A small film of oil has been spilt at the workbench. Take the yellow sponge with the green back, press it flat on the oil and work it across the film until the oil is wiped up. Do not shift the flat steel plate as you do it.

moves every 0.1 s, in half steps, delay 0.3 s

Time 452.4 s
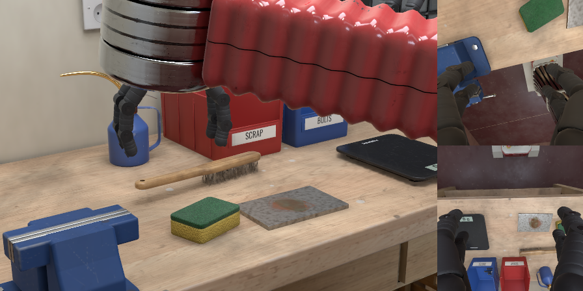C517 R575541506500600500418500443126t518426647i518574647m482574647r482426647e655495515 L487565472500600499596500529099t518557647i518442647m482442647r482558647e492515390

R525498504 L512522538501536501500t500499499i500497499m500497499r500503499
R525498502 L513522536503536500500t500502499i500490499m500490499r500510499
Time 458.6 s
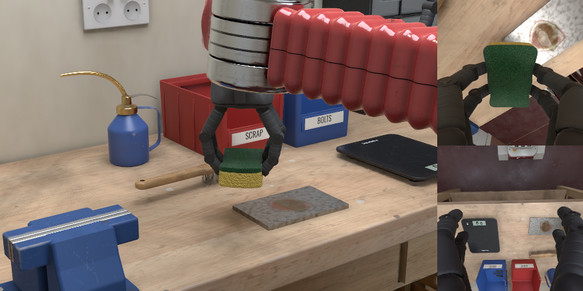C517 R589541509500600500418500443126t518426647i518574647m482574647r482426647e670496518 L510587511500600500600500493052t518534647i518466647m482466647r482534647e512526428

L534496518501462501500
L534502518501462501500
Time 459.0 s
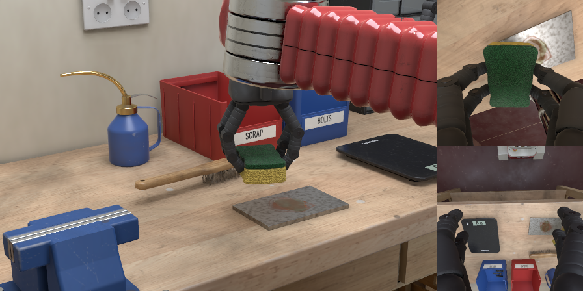C517 R589541509500600500418500443126t518426647i518574647m482574647r482426647e670496518 L517587515500600499598500519053t518534647i518466647m482466647r482534647e516526432

L540524521500470500500
L534526518500476500500
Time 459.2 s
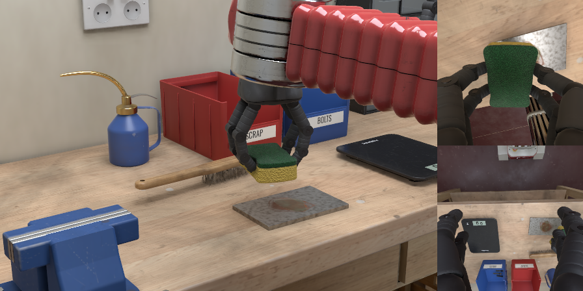C517 R589541509500600500418500443126t518426647i518574647m482574647r482426647e670496518 L522588517500600500593500536053t518534647i518466647m482466647r482534647e519527435

L529520514500480500500
L518512508
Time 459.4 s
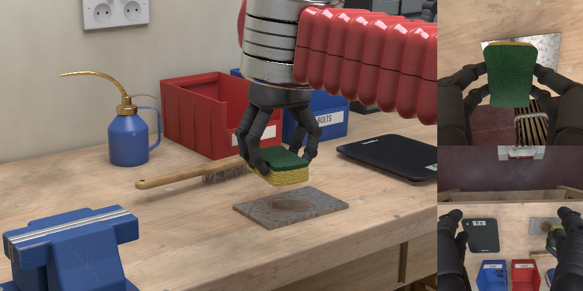C517 R589541509500600500418500443126t518426647i518574647m482574647r482426647e670496518 L525590519500600500590500544053t518534647i518466647m482466647r482534647e521527436

L508504503501494501500
hold
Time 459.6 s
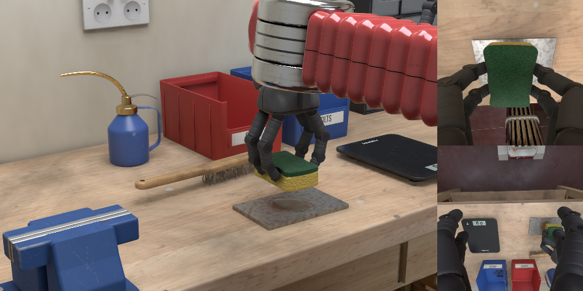C517 R590541509500600500418500443126t518426647i518574647m482574647r482426647e670496518 L528593521500600500586500551053t518534647i518466647m482466647r482534647e524529439

hold
L501510499
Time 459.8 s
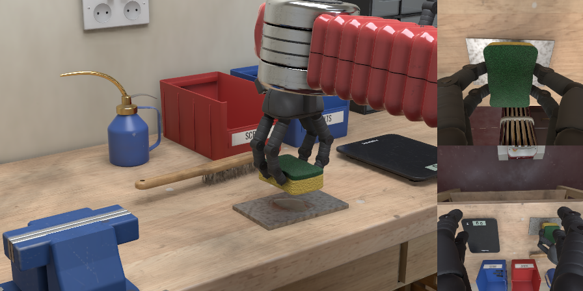C517 R589541509500600500418500443126t518426647i518574647m482574647r482426647e670496518 L529594522500600500584500554053t518534647i518466647m482466647r482534647e525530440

L503524497
L503536497
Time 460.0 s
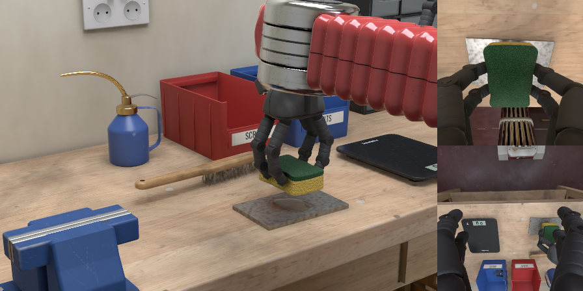C517 R589541509500600500418500443126t518426647i518574647m482574647r482426647e670496518 L529595522500600500584500555053t518534647i518466647m482466647r482534647e525530440

L503538497
L501530499
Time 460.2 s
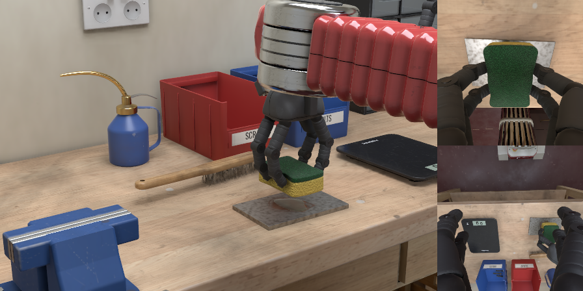C517 R589541509500600500418500443126t518426647i518574647m482574647r482426647e670496518 L530597522500600500584500555053t518534647i518466647m482466647r482534647e525531440

L504518502
L522506513
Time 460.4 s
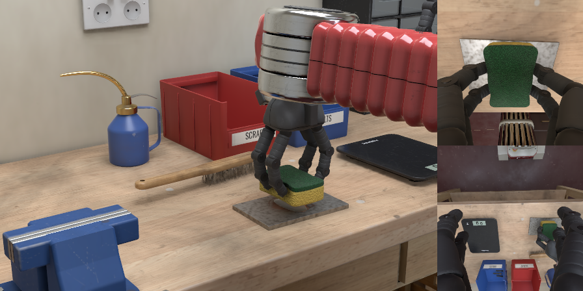C517 R589541509500600500418500443126t518426647i518574647m482574647r482426647e670496518 L530601522500600500584500555053t518534647i518466647m482466647r482534647e525534440

L540502521
L544500522
